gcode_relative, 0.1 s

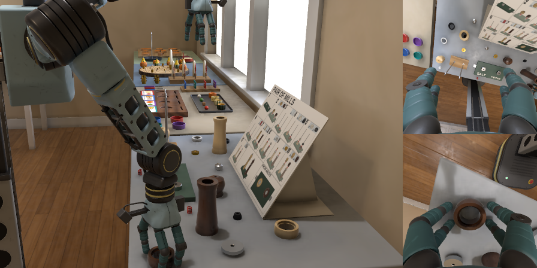R 229 -459 19, 0 0 -100, -15 99 0, 58, tips 19 -37 131, 19 37 131, -19 37 131, -19 -37 131. L 540 75 412, 0 0 -100, 0 -100 0, 112, tips 19 66 131, 19 -66 131, -19 -66 131, -19 66 131. Base. Camera -5 -1210 542, 38 87 -31, 92 -39 1

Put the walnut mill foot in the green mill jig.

T1 G91 G1 X0.0 Y0.0 Z0.0 A0.0 B0.0 C0.0 S50.7
T1 M100 (thumb) 0.0 6.7 -0.1
T1 M100 (index) 0.0 -6.4 0.0
T1 M100 (middle) 0.0 -6.4 0.0
T1 M100 (ring) 0.0 6.4 0.0
